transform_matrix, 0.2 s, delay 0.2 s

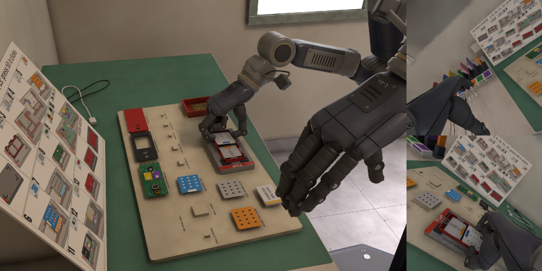R 461 -174 827, 7 8 -99, 100 2 7, 23, tips 16 20 107, 16 73 108, 6 44 68, -10 41 61, -21 40 55. L 477 261 1049, 0 0 -100, -100 0 0, 96, tips 15 12 123, 21 -106 124, 4 -106 125, -13 -107 122, -28 -104 102. Base. Camera 720 571 1350, -23 -81 -54, -96 27 0
right matrix: -0.021 0.997 0.071 0.461 0.997 0.015 0.077 -0.174 0.076 0.072 -0.995 0.827; gripper: 0.023; thumb: 0.016 0.020 0.107; index: 0.016 0.073 0.108; middle: 0.006 0.044 0.068; ring: -0.010 0.041 0.061; little: -0.021 0.040 0.055
left matrix: 0.001 -1.000 -0.003 0.477 -1.000 -0.001 -0.004 0.261 0.004 0.003 -1.000 1.049; gripper: 0.096; thumb: 0.015 0.012 0.123; index: 0.021 -0.106 0.124; middle: 0.004 -0.106 0.125; ring: -0.013 -0.107 0.122; little: -0.028 -0.104 0.102
base: 0.000 0.000 0.000

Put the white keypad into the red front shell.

right matrix: -0.017 1.000 0.005 0.461 0.992 0.017 0.125 -0.176 0.125 0.007 -0.992 0.823; gripper: 0.020; thumb: 0.016 0.022 0.106; index: 0.017 0.070 0.107
left matrix: 0.001 -1.000 -0.003 0.478 -1.000 -0.001 -0.004 0.260 0.004 0.003 -1.000 1.049
